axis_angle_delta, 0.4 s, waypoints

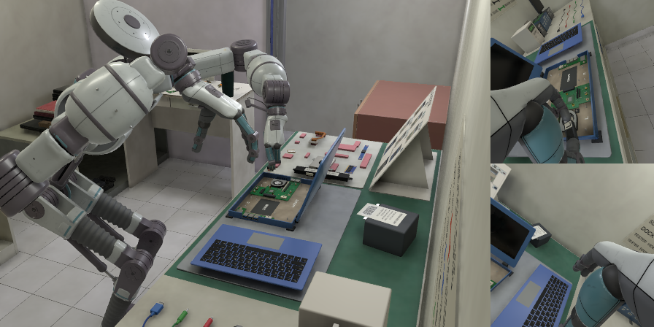R 560 -536 311, 1 0 -100, 97 -25 1, 119, tips 21 -14 152, 30 130 154, 6 130 155. L 655 -69 60, 2 8 -100, -10 99 8, 20, tips 24 -30 133, 25 -86 135, 9 -55 79. Base. Camera 718 -1581 754, -9 91 -41, 100 10 -1

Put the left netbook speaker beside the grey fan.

right position: 0.0 0.0 -0.1; rotation: 1.00 0.04 0.02 0.1; thumb: 0.0 0.0 0.0
left position: -2.1 -4.1 -2.3; rotation: 0.02 0.11 -0.99 18.6; gripper: 0.5; thumb: 0.0 -0.6 -0.2; index: 0.1 0.6 -0.2; middle: 0.0 0.0 0.0
